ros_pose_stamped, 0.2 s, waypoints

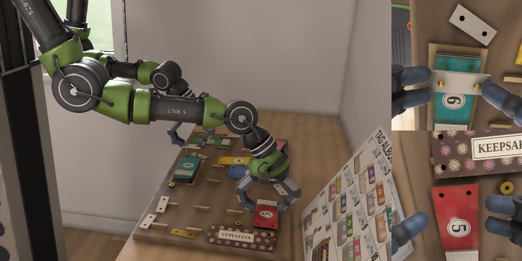R 641 -130 73, 2 -5 -100, -100 0 -2, 51, tips 0 -34 131, 12 33 133, -12 33 133. L 394 174 79, 3 0 -100, 100 2 3, 45, tips 0 31 129, 12 -30 131, -12 -31 131. Base. Camera 638 -930 583, -19 91 -37, 98 21 1
right_pose: {position: {x: 0.6410, y: -0.1305, z: 0.0733}, orientation: {x: 0.708, y: -0.705, z: 0.024, w: 0.011}}
right_gripper: {position: 0.0506}
right_thumb: {thumb_x: 0.0000, thumb_y: -0.0344, thumb_z: 0.1312}
right_index: {index_x: 0.0115, index_y: 0.0334, index_z: 0.1326}
right_middle: {middle_x: -0.0115, middle_y: 0.0333, middle_z: 0.1326}
left_pose: {position: {x: 0.3941, y: 0.1742, z: 0.0789}, orientation: {x: 0.700, y: 0.714, z: 0.010, w: 0.009}}
left_gripper: {position: 0.0448}
left_thumb: {thumb_x: 0.0000, thumb_y: 0.0314, thumb_z: 0.1293}
left_index: {index_x: 0.0115, index_y: -0.0304, index_z: 0.1307}
left_middle: {middle_x: -0.0115, middle_y: -0.0305, middle_z: 0.1307}
base: {forward: 0.0000, left: 0.0000, turn_left: 0.000}

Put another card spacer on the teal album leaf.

right_pose: {position: {x: 0.6408, y: -0.1306, z: 0.0734}, orientation: {x: 0.708, y: -0.705, z: 0.024, w: 0.011}}
right_gripper: {position: 0.0502}
right_thumb: {thumb_x: 0.0000, thumb_y: -0.0346, thumb_z: 0.1318}
right_index: {index_x: 0.0115, index_y: 0.0334, index_z: 0.1331}
right_middle: {middle_x: -0.0115, middle_y: 0.0333, middle_z: 0.1331}
left_pose: {position: {x: 0.3944, y: 0.1752, z: 0.0713}, orientation: {x: 0.700, y: 0.714, z: 0.010, w: 0.009}}
left_gripper: {position: 0.0300}
left_thumb: {thumb_x: 0.0000, thumb_y: 0.0170, thumb_z: 0.1229}
left_index: {index_x: 0.0115, index_y: -0.0199, index_z: 0.1268}
left_middle: {middle_x: -0.0115, middle_y: -0.0185, middle_z: 0.1257}
base: {forward: 0.0002, left: 0.0002, turn_left: 0.000}
